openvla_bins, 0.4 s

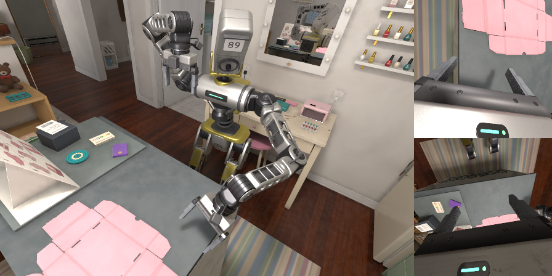R -99 -192 764, -7 80 60, 86 35 -37, 110. L -36 288 632, -63 72 29, -63 -69 35, 110. Base. Camera 670, 7 -80 -60

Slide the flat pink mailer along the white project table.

128 128 128 128 128 128 255 77 117 109 96 117 98 255 128 128 128
